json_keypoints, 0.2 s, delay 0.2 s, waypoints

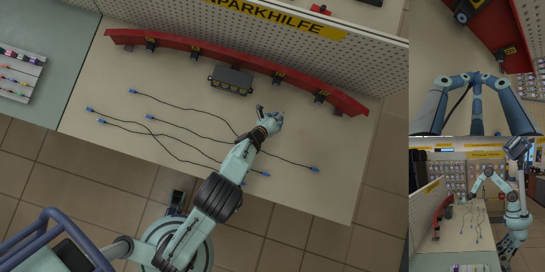R 600 -242 76, 72 -45 -54, -24 -88 41, 4, tips 0 -13 145, 3 2 144, -12 8 146. Base. Camera 275 -9 1193, 13 4 -99, 30 -95 0
{"arm": {"points": [513.8, -188.3, 139.8, 602.6, -231.4, 70.5, 596.8, -252.8, 80.6], "thumb": [0.0, -13.0, 145.3], "index": [3.1, 1.5, 144.2], "middle": [-11.7, 7.8, 145.7]}, "base": [0.0, 0.0, 0.000]}

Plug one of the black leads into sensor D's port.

{"arm": {"points": [520.9, -186.7, 136.3, 617.8, -214.5, 69.6, 614.6, -240.0, 81.6], "thumb": [-1.0, 8.0, 132.3], "index": [-9.9, -6.4, 135.2], "middle": [11.2, -13.1, 125.8]}, "base": [-0.1, 0.2, 0.000]}
